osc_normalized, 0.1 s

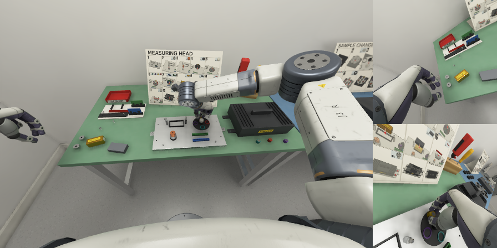R 577 -115 46, 1 0 -100, 61 -79 0, 10, tips 16 33 125, 24 58 125, 7 58 126, -10 41 60, -22 40 54. L 395 455 188, 0 1 -100, -98 -21 0, 12, tips 15 -33 124, 24 -61 126, 6 -61 125, -10 -40 66, -22 -39 60. Base. Head -5 49. Camera 128 -6 510, 65 -5 -76, -8 -100 0

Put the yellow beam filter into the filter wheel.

[0.000, 0.000, 0.000, 0.000, 0.000, 0.000, 1.00, 0.000, 0.000, 0.000, 0.000, 0.000, 0.000, 0.000, 0.000, 0.000, 0.000, 0.000, 0.000, 0.000, 0.000, 0.000, 0.000, 0.000, 0.000, 0.000, 0.000, 0.000, 0.73, 0.000, 0.000, 0.000, 0.000, 0.000, 0.000, 0.000, 0.000, 0.000, 0.000, 0.000, 0.000, 0.000, 0.000, 0.000, 0.000, 0.000, 0.000, 0.000, 0.000]
